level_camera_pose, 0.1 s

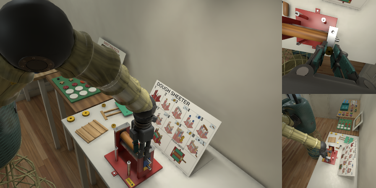R 26 721 622, 0 100 1, 55 0 -84, 21. Base. Camera 913, 2 58 82, 100 -3 0
R507680405500600501555500416021 B500500500

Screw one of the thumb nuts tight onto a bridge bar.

R506680406500600500508500400015
